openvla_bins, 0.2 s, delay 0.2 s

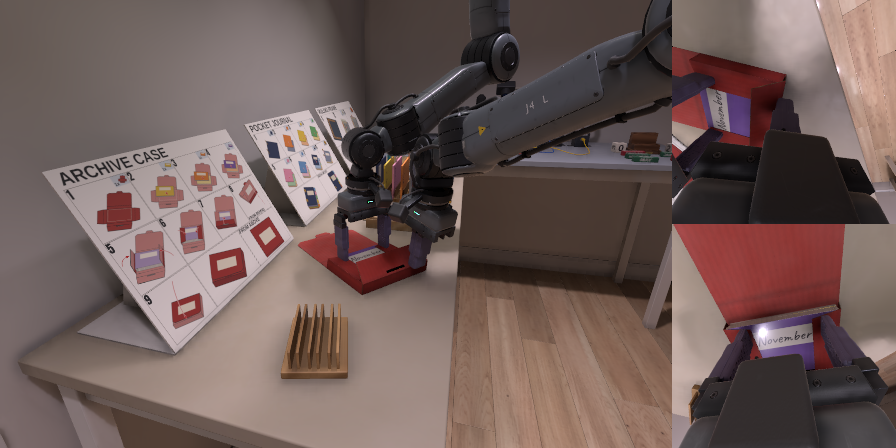R 59 49 776, 4 93 37, 85 -22 48, 94. L 155 68 702, -6 86 51, 53 46 -72, 0. Base. Camera 365, -4 -93 -37

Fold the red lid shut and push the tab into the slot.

128 128 128 128 128 128 255 128 129 128 127 128 128 4 128 128 128
